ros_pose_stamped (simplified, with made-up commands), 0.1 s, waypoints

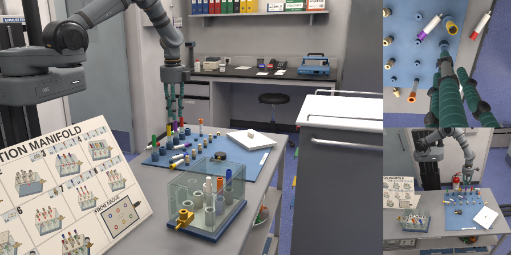R 375 405 135, 0 0 -100, -61 -79 0, 32. Base. Camera 965 -757 509, -39 87 -31, 92 40 -3
pose: {position: {x: 0.3750, y: 0.4045, z: 0.1352}, orientation: {x: -0.946, y: 0.325, z: -0.001, w: 0.000}}
gripper: {position: 0.0318}
base: {forward: 0.0000, left: 0.0000, turn_left: 0.000}

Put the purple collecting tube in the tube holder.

pose: {position: {x: 0.3754, y: 0.4028, z: 0.1076}, orientation: {x: -0.946, y: 0.325, z: 0.000, w: 0.000}}
base: {forward: 0.0000, left: 0.0004, turn_left: 0.000}
